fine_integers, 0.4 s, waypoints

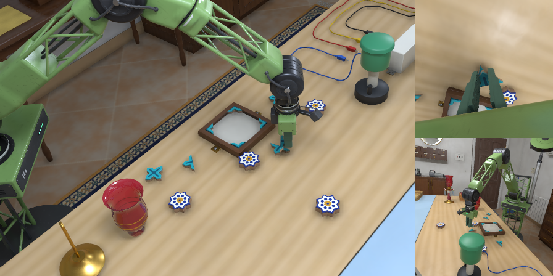R 985 -50 44, 1 0 -100, -12 -99 0, 17. Base. Camera 896 -1097 1098, -10 72 -69, 99 1 -13
98505,-4985,4368,-31357,1849,-93,1749,0,0,0

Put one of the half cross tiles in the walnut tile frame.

89621,-868,5052,-30959,-5405,4,979,16,18,-2
